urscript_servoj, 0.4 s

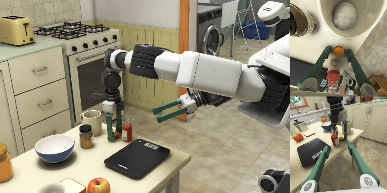R joints 85 4 -79 107 8 -54 -135, 575 237 93, 63 72 -28, 75 -66 0, 66. L joints 144 31 -119 70 -74 20 -37, 709 370 22, 0 0 -100, 26 -97 0, 59. Torso joints 247. Camera -195 1300 723, 57 -72 -38, -79 -61 -3
servoj([1.4918, 0.0733, -1.3812, 1.8716, 0.1323, -0.9382, -2.3525]) # right
rq_move(118) # right
servoj([2.5057, 0.5495, -2.0841, 1.2187, -1.2941, 0.3419, -0.6516]) # left
rq_move(133) # left
set_torso([0.247])

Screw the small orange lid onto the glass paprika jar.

servoj([1.4921, 0.0731, -1.3790, 1.8687, 0.1282, -0.9355, -2.3500]) # right
servoj([2.4957, 0.5457, -2.0860, 1.2083, -1.2889, 0.3411, -0.6562]) # left
rq_move(204) # left
